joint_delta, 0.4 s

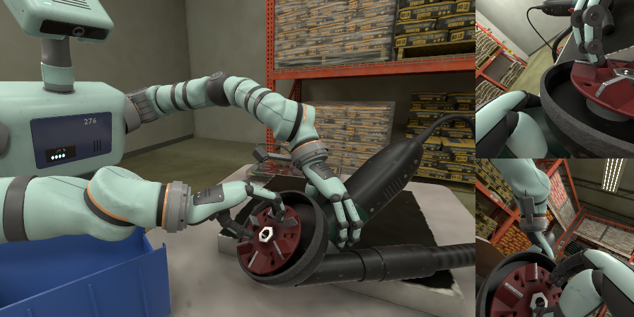R joints 91 51 -75 89 10 -18 98, 701 -1 873, 40 55 -73, 66 38 65, 40, tips 13 12 104, 18 64 105, 4 64 105. L joints 115 38 -108 50 130 -37 11, 774 84 837, 7 -7 -100, -87 48 -9, 56, tips -1 -6 103, 20 -73 106, 4 -75 106. Torso joints 111. Camera 857 -287 1066, -54 79 -27, 83 56 -3

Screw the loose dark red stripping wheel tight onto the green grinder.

R502482502478495505496492t500508499i500497500m500498500 L491506507505502508490485t513453487i498529495m500518497
